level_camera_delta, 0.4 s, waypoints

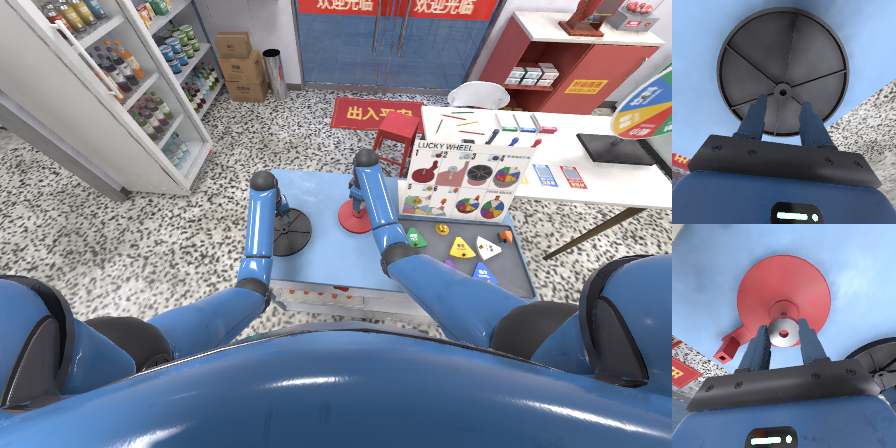R 91 719 508, 0 100 0, -52 0 -85, 40. L -211 732 432, 0 100 0, -91 0 -42, 46. Base. Camera 809, 0 87 50, 100 0 0

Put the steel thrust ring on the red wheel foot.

R501502499500500500461 L500502499 B500500500
